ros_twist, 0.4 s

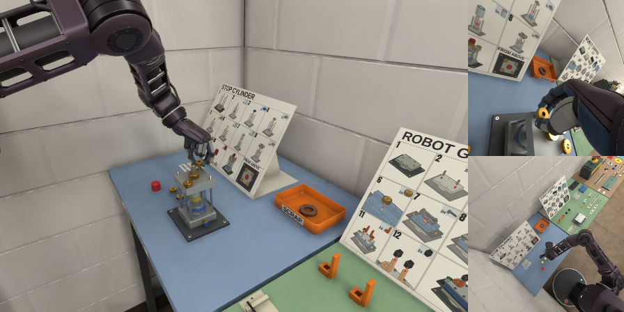R 527 -96 1004, -5 -7 -100, 79 -62 0, 14, tips 12 26 104, 20 52 105, 5 53 105, -8 35 47, -18 35 43. Base. Camera 275 -691 1328, 46 77 -44, 86 -52 -1

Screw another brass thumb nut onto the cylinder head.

twist: {linear: {x: -0.004, y: 0.001, z: -0.001}, angular: {x: 0.00, y: 0.00, z: 0.00}}
gripper: {position: 0.000}
thumb: {thumb_x: 0.000, thumb_y: 0.000, thumb_z: 0.000}
index: {index_x: 0.000, index_y: 0.000, index_z: 0.000}
middle: {middle_x: 0.000, middle_y: 0.000, middle_z: 0.000}
ring: {ring_x: 0.000, ring_y: 0.000, ring_z: 0.000}
little: {little_x: 0.000, little_y: 0.000, little_z: 0.000}
cmd_vel: {linear: {x: 0.000, y: 0.000}, angular: {z: 0.000}}
